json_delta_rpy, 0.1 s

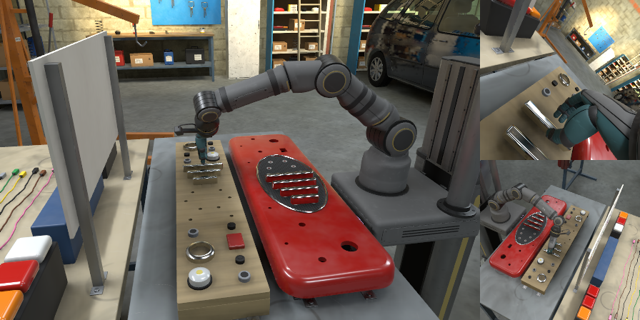R 577 -130 947, 0 0 -100, 0 -100 0, 21, tips 13 23 104, 17 56 105, 3 56 105. Base. Camera 623 846 1374, -15 -90 -41, -99 16 0

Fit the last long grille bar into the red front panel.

{"arm": {"position": {"x": 0.4, "y": -0.4, "z": -5.9}, "grip": 0.25}}
